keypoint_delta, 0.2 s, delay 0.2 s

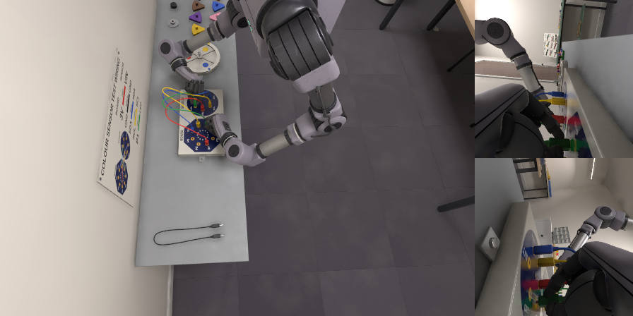R -123 963 638, -2 60 -80, 91 -31 -27, 0, tips 11 42 122, 21 58 126, 5 45 63, -12 43 56, -28 40 51. L -63 966 533, -73 61 31, -14 31 -94, 0, tips 13 -40 122, 21 -58 126, 5 -45 62, -12 -43 56, -28 -40 51. Base. Camera 1812, 5 92 38, 100 -6 0

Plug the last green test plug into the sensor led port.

R500506497499500502499501502t507522489i498471485m500500501r500500500l500500500 L500503500499503494500501502t508478490i498530485m500500500r500500501l500500500 B500500500
